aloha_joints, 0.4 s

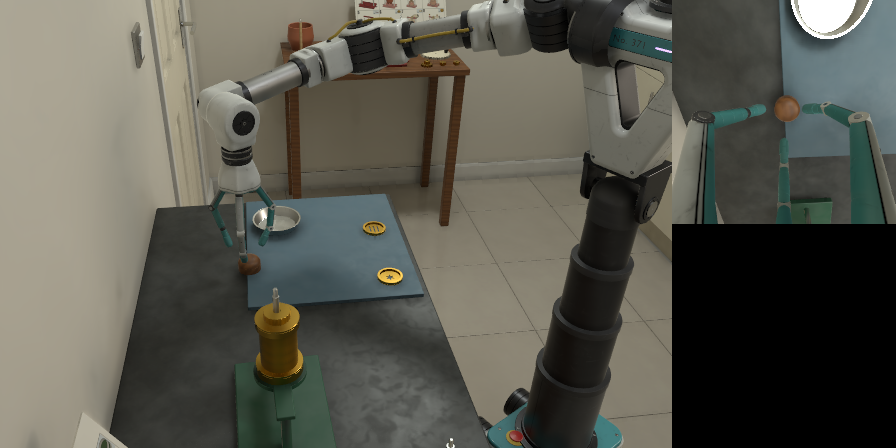R joints 60 60 -65 64 -103 81 64, 571 -476 71, 0 1 -100, -47 88 0, 64, tips 0 -38 199, 33 19 199, -33 19 200. Torso joints 494. Base. Camera 1084 532 831, -51 -68 -53, -80 60 0
[1.039, 1.039, -1.133, 1.115, -1.791, 1.421, 1.115, 0.37, 0.000, -0.038, 0.199, 0.033, 0.019, 0.199, -0.033, 0.019, 0.200, 0.494, 0.000, 0.000, 0.000]

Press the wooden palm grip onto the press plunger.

[0.987, 1.015, -1.144, 1.073, -1.799, 1.357, 1.098, 0.35, 0.000, -0.035, 0.199, 0.031, 0.017, 0.199, -0.030, 0.017, 0.200, 0.494, 0.000, 0.000, 0.000]
